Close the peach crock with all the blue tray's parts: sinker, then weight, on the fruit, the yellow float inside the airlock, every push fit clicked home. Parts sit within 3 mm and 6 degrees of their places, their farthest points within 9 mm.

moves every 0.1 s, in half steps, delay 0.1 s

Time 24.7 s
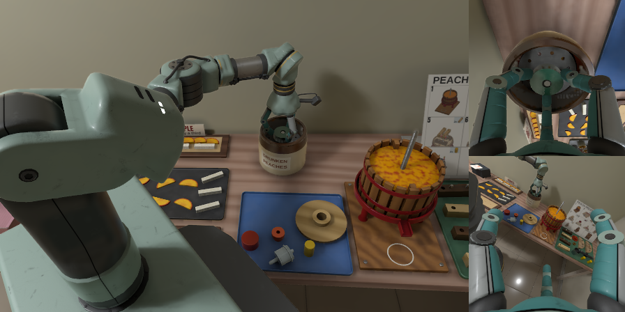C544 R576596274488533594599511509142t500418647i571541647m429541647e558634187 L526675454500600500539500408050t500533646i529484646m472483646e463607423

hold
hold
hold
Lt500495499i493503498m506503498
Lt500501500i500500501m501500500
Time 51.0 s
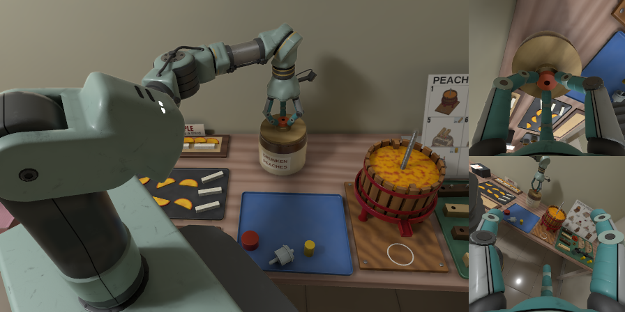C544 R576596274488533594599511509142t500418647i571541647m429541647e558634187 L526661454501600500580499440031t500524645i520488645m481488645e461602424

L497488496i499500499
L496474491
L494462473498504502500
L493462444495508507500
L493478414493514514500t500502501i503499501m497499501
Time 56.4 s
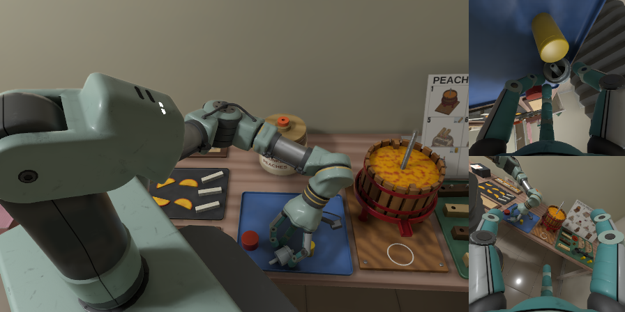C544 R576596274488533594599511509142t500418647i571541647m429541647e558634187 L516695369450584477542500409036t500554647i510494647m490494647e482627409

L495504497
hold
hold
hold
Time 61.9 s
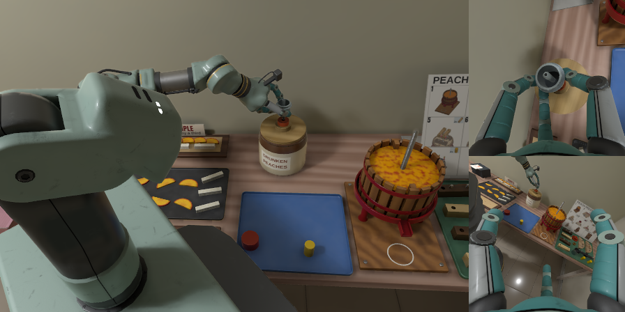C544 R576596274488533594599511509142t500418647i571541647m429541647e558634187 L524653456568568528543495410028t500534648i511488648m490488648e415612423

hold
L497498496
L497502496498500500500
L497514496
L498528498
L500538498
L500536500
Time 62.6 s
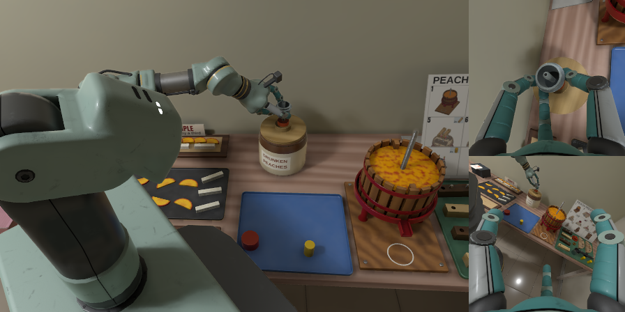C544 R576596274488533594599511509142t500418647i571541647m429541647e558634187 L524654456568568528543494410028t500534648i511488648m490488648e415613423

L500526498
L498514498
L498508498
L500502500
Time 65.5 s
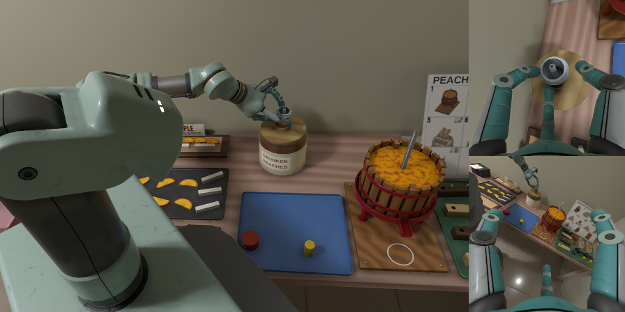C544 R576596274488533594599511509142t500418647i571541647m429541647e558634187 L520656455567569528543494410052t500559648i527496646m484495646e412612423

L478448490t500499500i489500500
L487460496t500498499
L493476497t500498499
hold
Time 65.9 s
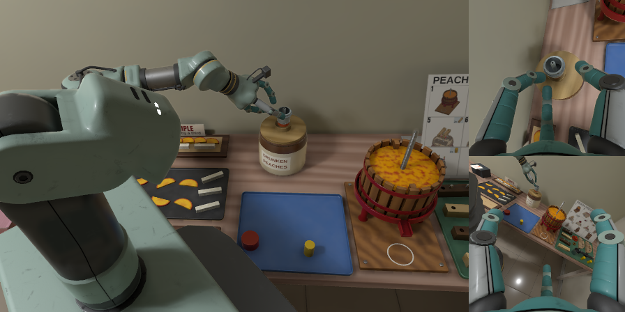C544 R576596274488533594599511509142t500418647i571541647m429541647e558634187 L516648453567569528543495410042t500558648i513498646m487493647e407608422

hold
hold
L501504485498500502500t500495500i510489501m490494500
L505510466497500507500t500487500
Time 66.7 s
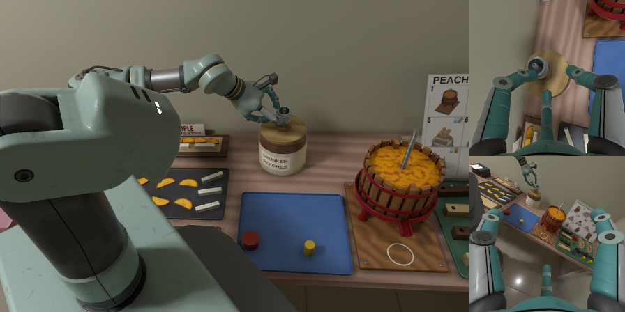C544 R576596274488533594599511509142t500418647i571541647m429541647e558634187 L518650445562574526543495410047t500543647i522487646m477487647e411609423

L528548376488500531500t500487500
L528550374488500531500t500493498i490505496m510506496
L528548374488500531500t500497500i500499500m500500499
L530548376486500531500t500498500i502499501m498499501
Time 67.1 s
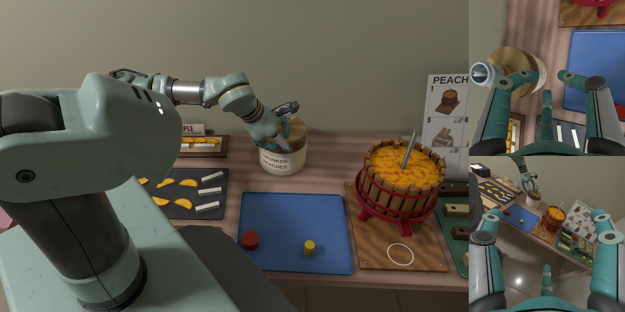C544 R576596274488533594599511509142t500418647i571541647m429541647e558634187 L523660422547586520544496410031t500528646i519489645m481489645e424612425

L530550376486500531500m495497502
L530550374486500531500
L528550374486500531500
L528550376486500531500
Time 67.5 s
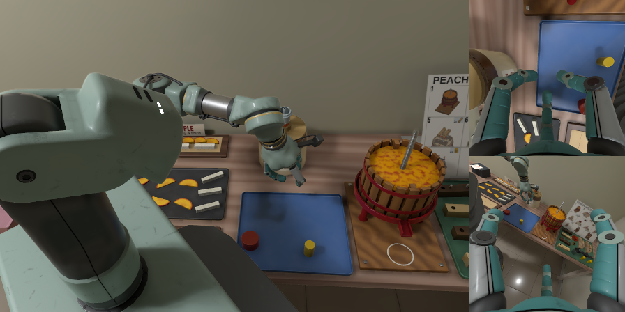C544 R576596274488533594599511509142t500418647i571541647m429541647e558634187 L527669401530595512545498411036t500526647i522487647m477487647e444616425

L528552378486500531500
L529554380487500529500
L525552391487500527500
L520548406489500525500
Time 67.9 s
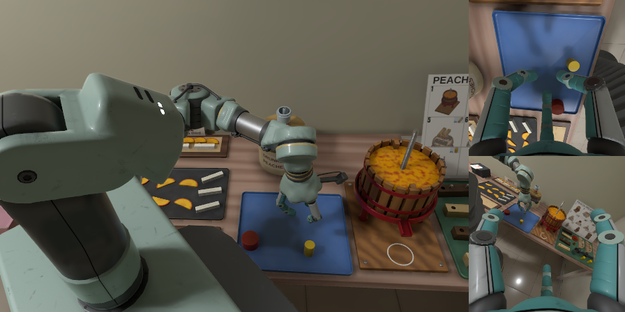C544 R576596274488533594599511509142t500418647i571541647m429541647e558634187 L532679380512599505545499411036t500526647i522487647m477487647e466620419

L513540434491500518500
L507532456494500511500
L502518477497500507500
hold
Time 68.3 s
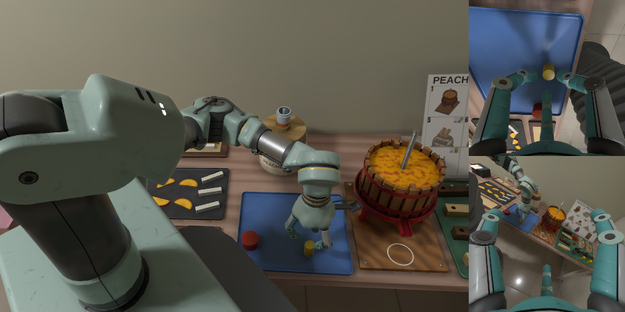C544 R576596273488533594599511509142t500418647i571541647m429541647e558634187 L534686368501600500546500411036t500526647i522487647m477487647e478625412

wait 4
L498498502
hold
hold
hold
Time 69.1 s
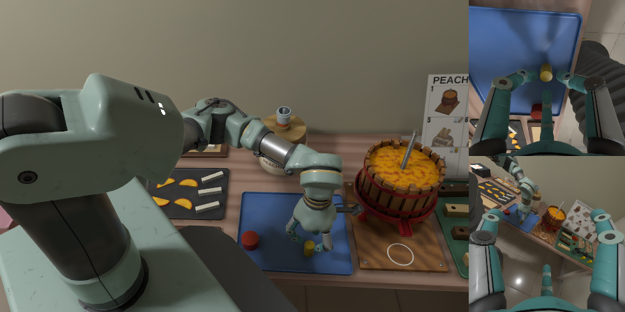C544 R576596273488533594599511509142t500418647i571541647m429541647e558634187 L534686367500600500545500411036t500526647i522487647m477487647e479626411

L496512503
L496524503
L496532501
L496528501
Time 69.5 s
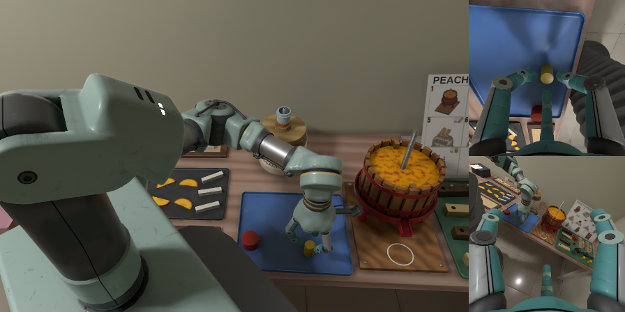C544 R576596273488533594599511509142t500418647i571541647m429541647e558634187 L534689368500600500545500411036t500526647i522487647m477487647e479627411

L496518499
hold
L498500500500500498500
hold
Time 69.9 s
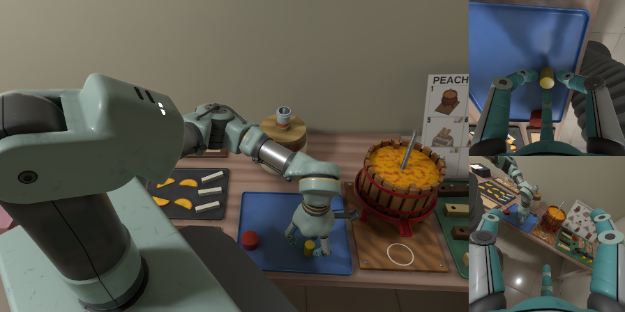C544 R576596274488533594599511509142t500418647i571541647m429541647e558634187 L534692368500600500545500411036t500526647i522487647m477487647e478629410

hold
Lt500496500i496502500m504502500
Lt500489500i491505500m510506500
Lt500497499i495503498m505503498
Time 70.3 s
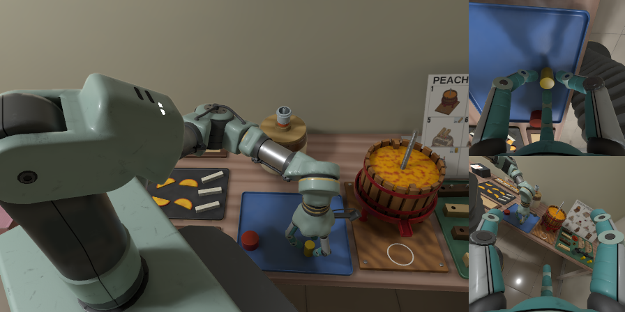C544 R576596274488533594599511509142t500418647i571541647m429541647e558634187 L534692368500600500545500411035t500525647i522487647m478487647e478629410

Lt500498500i498501500m503501500
Lt500499500i499501500m502501500
Lt500494499i494503498m506503498
Lt500492497i490506495m510506495
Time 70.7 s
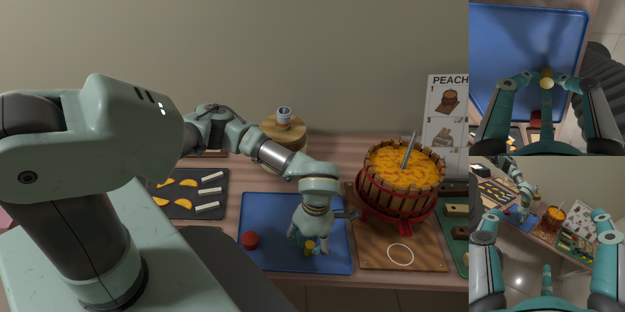C544 R576596274488533594599511509142t500418647i571541647m429541647e558634187 L534692368500600500545500411023t500520647i517490647m483490647e478629410

Lt500491496i489506494m512507494
hold
hold
Li490505496
hold
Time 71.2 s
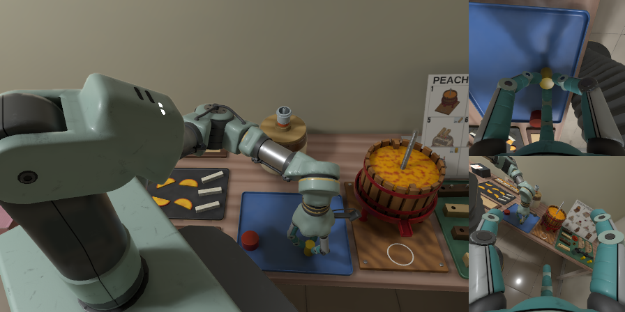C544 R576596274488533594599511509142t500418647i571541647m429541647e558634187 L534692368500600500545500411020t500518646i516491646m484491646e478629410

L496496503
L496488513
L495474527
L493456548
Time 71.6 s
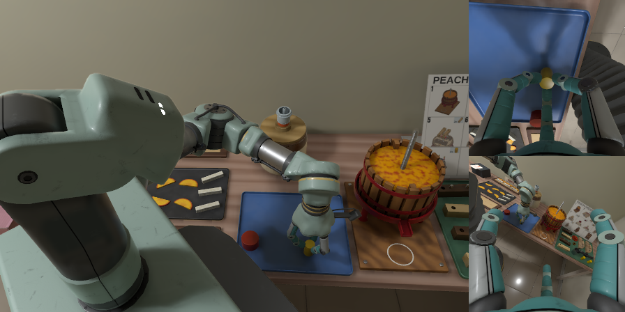C544 R576596273488533594599511509142t500418647i571541647m429541647e558634187 L534692368500600500545500411020t500518646i516491646m484491646e478629410

L491442565502500502500
L488428584
L488420592504500501500
L487414598e462438532
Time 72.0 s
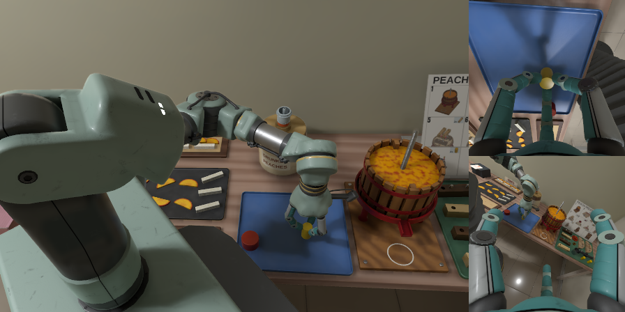C544 R576596274488533594599511509142t500418647i571541647m429541647e558634187 L533684378500600501545501411020t500518646i516491646m484491646e474622415

L487414598504500501500
L488414600
L488414600
L487414598502500502500
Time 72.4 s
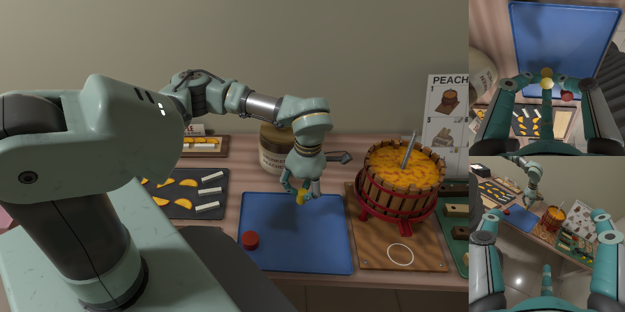C544 R576596274488533594599511509142t500418647i571541647m429541647e558634187 L532669395499600503545503411020t500518646i516491646m484491646e467611421

L487414598504500501500
L488416600
L488416600504500501500
L488420602
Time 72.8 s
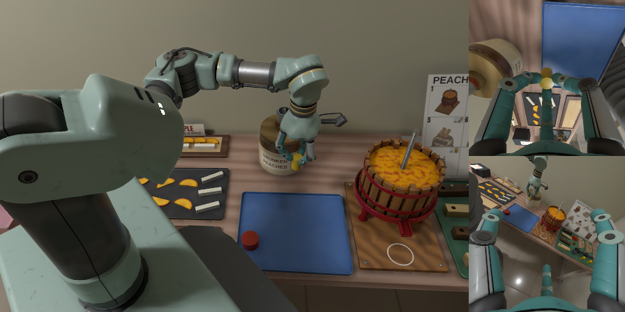C544 R576596274488533594599511509142t500418647i571541647m429541647e558634187 L530655412499600505545505411020t500518646i516491646m484491646e462599423

L486424605504500501500
L486432611
L486442613504500501500
L485458609
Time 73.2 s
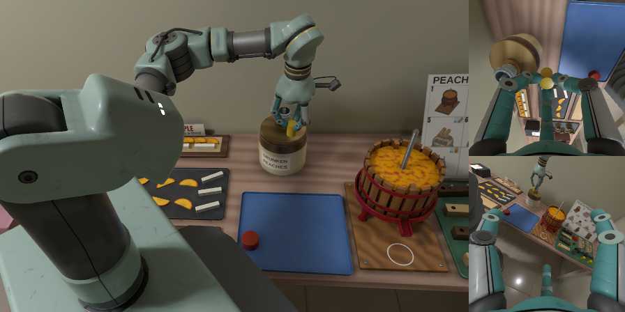C544 R576596274488533594599511509142t500418647i571541647m429541647e558634187 L529642430498600506545507411020t500518646i516491646m484491646e459589424

L487476598504500501500
L489492576
L492502553
L495502527
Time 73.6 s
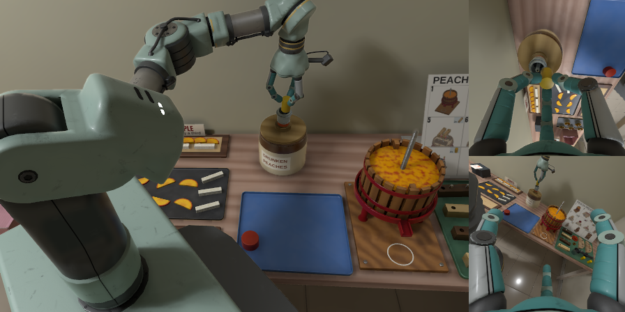C544 R576596274488533594599511509142t500418647i571541647m429541647e558634187 L527637448497600508545508411020t500518646i516491646m484491646e461585423

hold
L496498503502500500500
hold
hold
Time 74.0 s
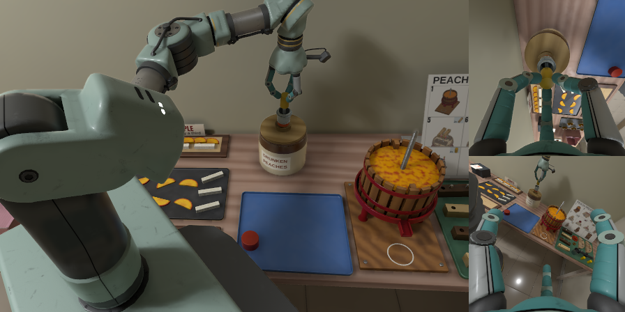C544 R576596274488533594599511509142t500418647i571541647m429541647e558634187 L527638451497600508545509411020t500518646i516491646m484491646e462585423

L498512500
L500526500
L498546502500500498500e503540504
L496552503
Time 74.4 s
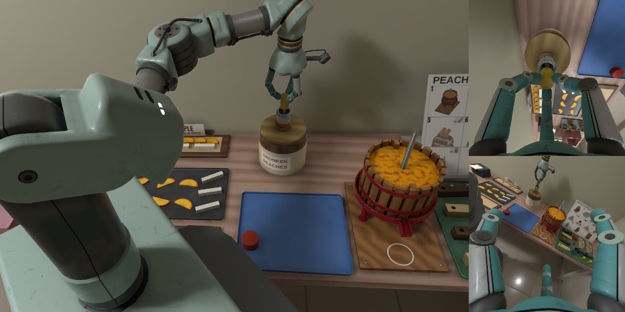C544 R576596274488533594599511509142t500418647i571541647m429541647e558634187 L527640451497600509545509411020t500518646i516491646m484491646e462586423

L495548503
L496534503
L498518500
hold
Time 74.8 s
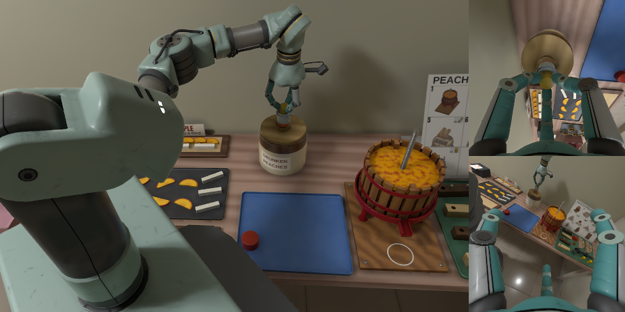C544 R576596274488533594599511509142t500418647i571541647m429541647e558634187 L527648452498600509545509411020t500518646i516491646m484491646e461592423

hold
hold
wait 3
L496496499i489505495m510506495
hold
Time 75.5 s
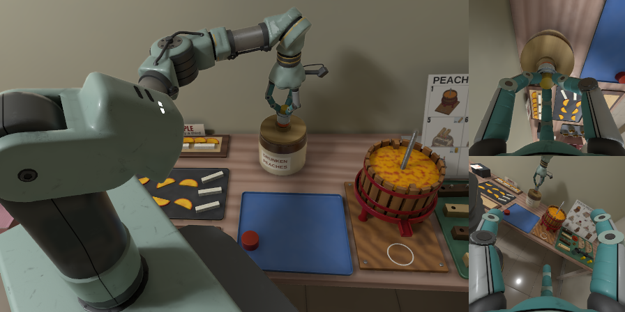C544 R576596274488533594599511509142t500418647i571541647m429541647e558634187 L527649452498600509545509411020t500518646i516491646m484491646e461593423

hold
hold
Lt500494497i492504496m508504496
Lt500498499i497501499m503501499
Lt500501500i501500500m499500500
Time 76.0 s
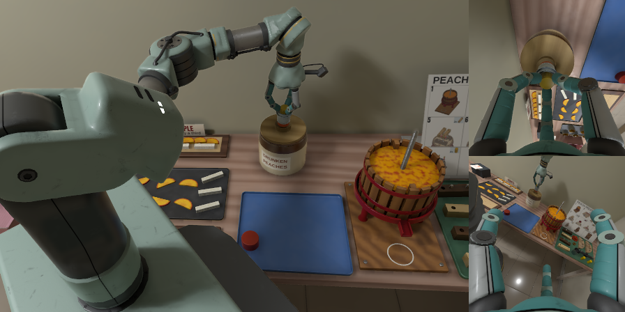C544 R576596274488533594599511509142t500418647i571541647m429541647e558634187 L527649452498600509545509411020t500518646i515491646m484491646e461593424

Lt500502500i502499500m498499500
Lt500503500i503498500m497499500
Lt500504500i503498500m497498500
Lt500512500i510494500m490494500
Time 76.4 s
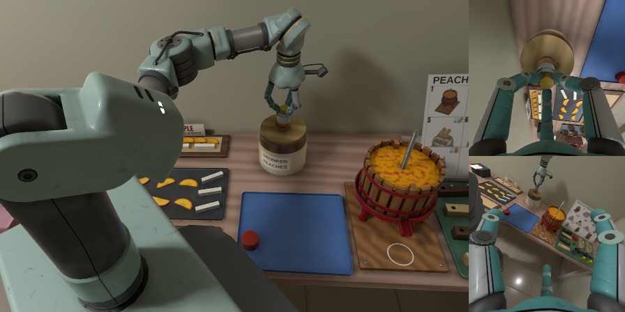C544 R576596274488533594599511509142t500418647i571541647m429541647e558634187 L527649452498600509545509411026t500521646i518489646m481490647e461593424

Lt500515500i513493500m487492500
Li511494500
hold
hold
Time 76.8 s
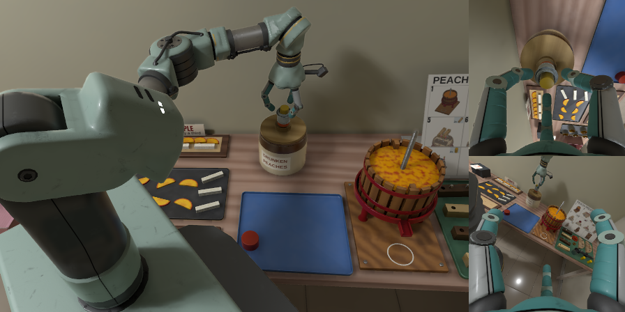C544 R576596274488533594599511509142t500418647i571541647m429541647e558634187 L527649452498600509545509411054t500536646i530483646m469482647e461593424

hold
L498496498
L495484495
L491470487
L482468461
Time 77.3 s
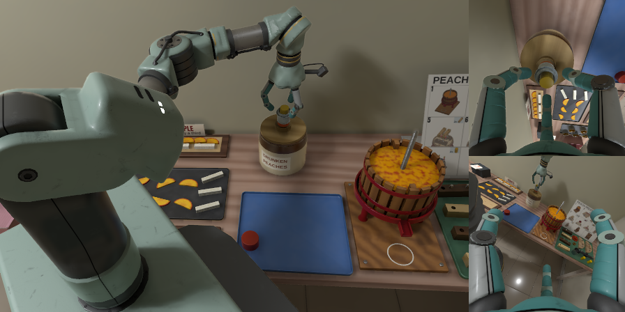C544 R576596274488533594599511509142t500418647i571541647m429541647e558634187 L527648452498600509545509411057t500537646i532482647m468481647e461592424

L472480432498500500500
L461506406
L456530391496500499500
L452552385496500499500
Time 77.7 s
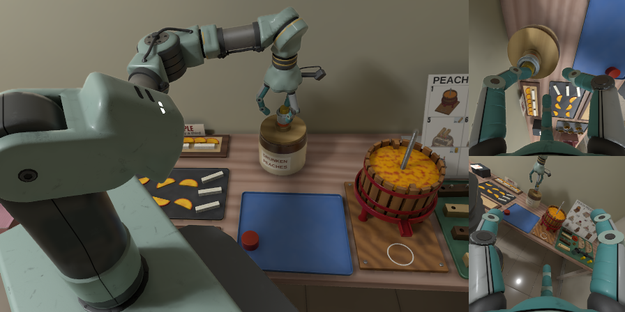C544 R576596274488533594599511509142t500418647i571541647m429541647e558634187 L522646440498600508545508411057t500537646i532482647m468481647e455591425

L454562385494500499500
L455568387494500499500
L455570389
L455570389496500499500
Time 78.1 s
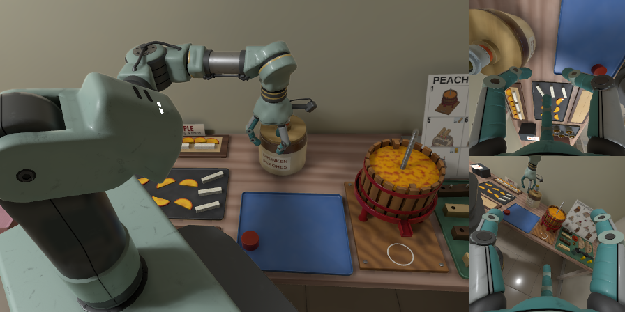C544 R576596274488533594599511509142t500418647i571541647m429541647e558634187 L514657421499600506545506411057t500537646i532482647m468481647e446598427

L455568389496500499500
L457568388494500499500e491560496
L455570389494500499500
L457572388
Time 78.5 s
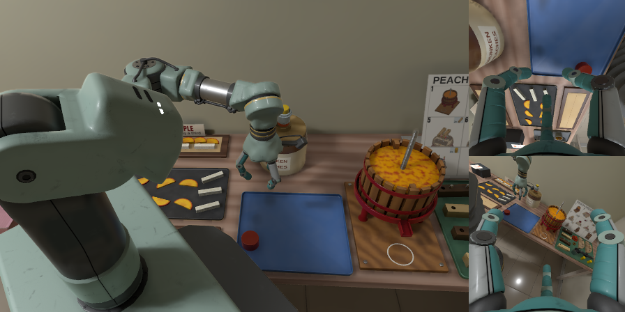C544 R576596274488533594599511509142t500418647i571541647m429541647e558634187 L508667404499600504545504411057t500537646i532482647m468481647e442606426

L458570392496500499500
L459568400496500499500
L464562413496500499500
L473552436
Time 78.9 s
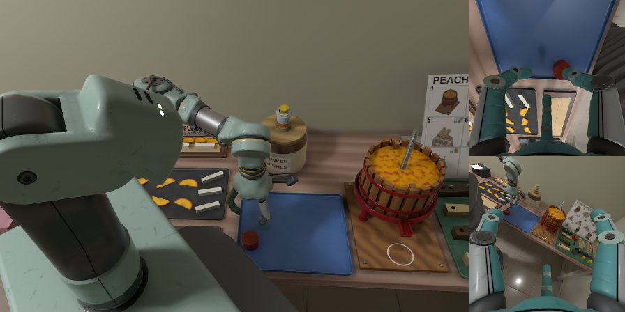C544 R576596274488533594599511509142t500418647i571541647m429541647e558634187 L500681384500600501545501411057t500537646i532482647m468481647e443617425

L481540457
L490522480
L494510491
hold
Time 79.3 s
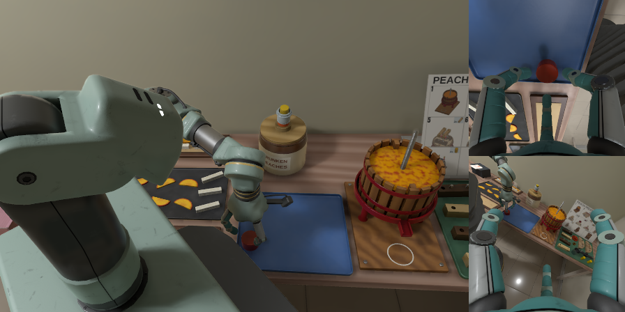C544 R576596274488533594599511509142t500418647i571541647m429541647e558634187 L497688376500600501545500411057t500537646i532482647m468481647e445624423

hold
hold
L498510500
L498522500498500500500
L498534500
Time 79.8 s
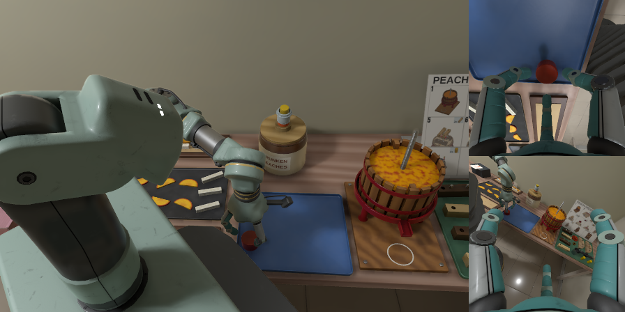C544 R576596274488533594599511509142t500418647i571541647m429541647e558634187 L497688376500600500545500411057t500537646i532482647m468481647e445624423

L498536500
L498532500
L498526498
hold
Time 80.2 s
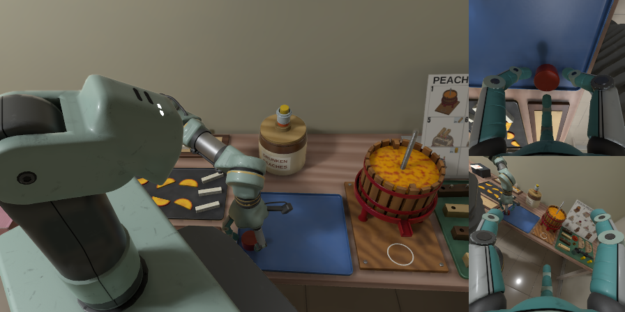C544 R576596274488533594599511509142t500418647i571541647m429541647e558634187 L497694376500600500545500411057t500537646i532482647m468481647e444627422

L498506500
hold
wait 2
Lt500497500i497502500m504502500
Lt500489500i490506500m510506500
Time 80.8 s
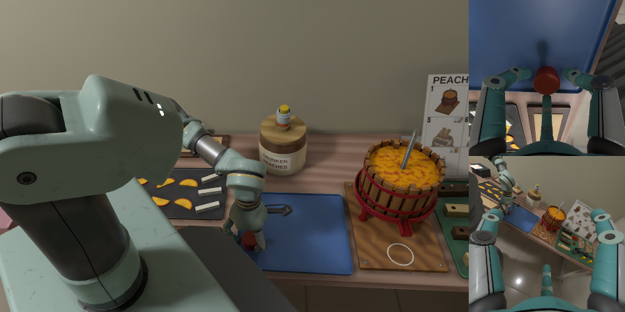C544 R576596274488533594599511509142t500418647i571541647m429541647e558634187 L497696376500600500545500411057t500537646i532482647m468481647e444629421

Li490506500m510506500
Lt500497499i495503498m505503498
Lt500487495i482510491m518511491
Lt500475488i468518480m532518480
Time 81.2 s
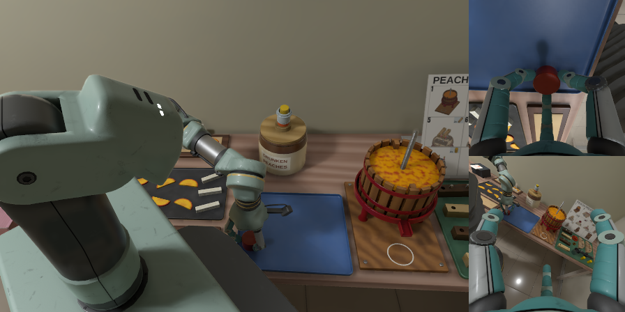C544 R576596274488533594599511509142t500418647i571541647m429541647e558634187 L497696376500600500545500411042t500529647i525486647m475485647e444629421

Lt500468483i463521473m538521473
Li464521474
hold
Lm537522474
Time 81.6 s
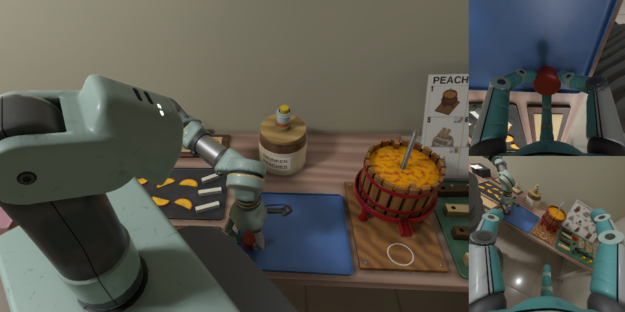C544 R576596274488533594599511509142t500418647i571541647m429541647e558634187 L497696376500600500545500411038t500527645i523487645m477486645e444629421

L498496500
L502486510
L506470521
L512450540502500500500
L517432554
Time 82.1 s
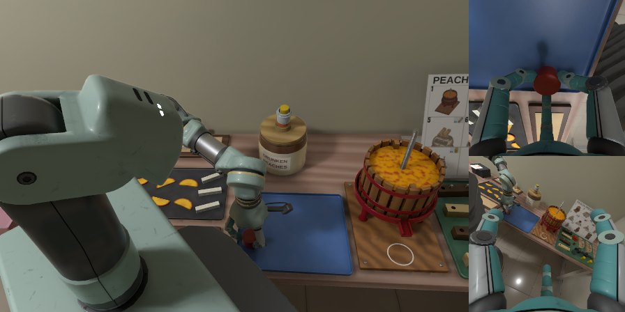C544 R576596274488533594599511509142t500418647i571541647m429541647e558634187 L498695378500600500545500411038t500527645i523487645m477486645e444627422

L522416569
L528406576502500502500
L528400580504500501500
L528398580
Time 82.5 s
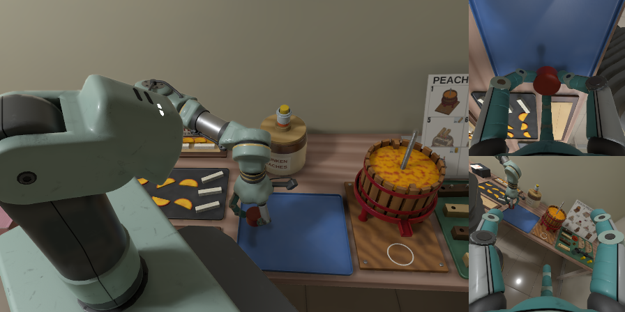C544 R576596274488533594599511509142t500418647i571541647m429541647e558634187 L502682388500600501545501411038t500527645i523487645m477486645e442618425

L528398580504500501500
L528400580i464521475m536523474
L529402582504500501500
L529404584
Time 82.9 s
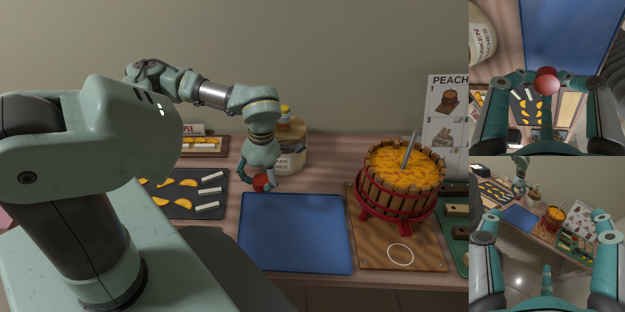C544 R576596274488533594599511509142t500418647i571541647m429541647e558634187 L507667400499600503545503411038t500527645i523487645m477486645e443605426

L532410589
L533416593504500501500
L537428601
L538438607504500501500
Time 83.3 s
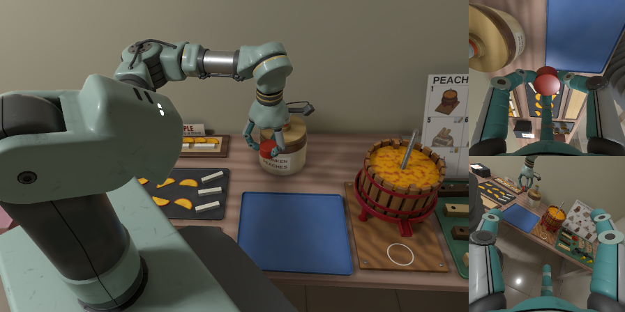C544 R576596274488533594599511509142t500418647i571541647m429541647e558634187 L513650417498600504545505411038t500527645i523487645m476486645e445595427

L541454612
L541466614504500499500
L538482609504500499500e561488488
L533492595506500501500e560496486
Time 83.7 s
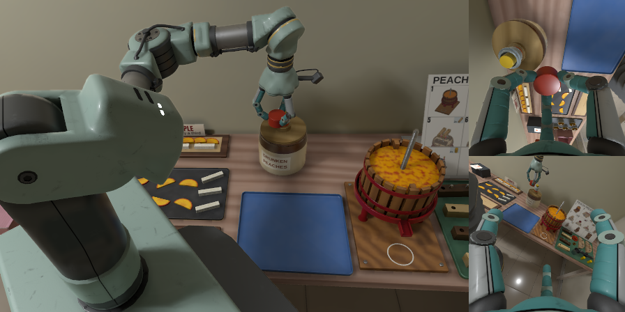C544 R576596274488533594599511509142t500418647i571541647m429541647e558634187 L520641436498600506545506411038t500527645i523487645m476486645e452588425

L525500573e553504487
L517504552
L508502529
hold
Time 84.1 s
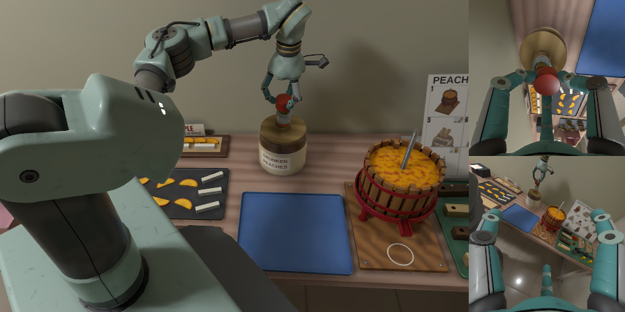C544 R576596274488533594599511509142t500418647i571541647m429541647e558634187 L526641450497600508545508411038t500527645i523487645m476486645e460587423

hold
hold
L498506500
L498512500500500498500
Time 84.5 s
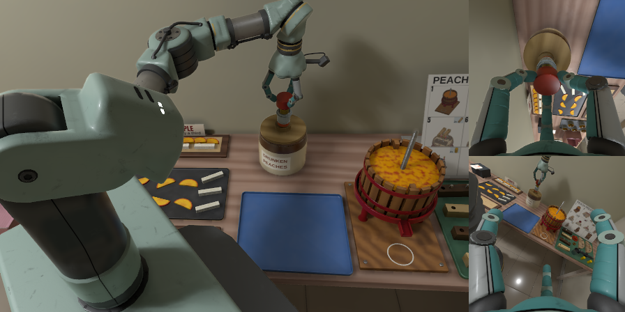C544 R576596274488533594599511509142t500418647i571541647m429541647e558634187 L526641451497600508545509411038t500527645i523487645m476486645e462588423

L498518502
L498518502
L496518501
L496516501
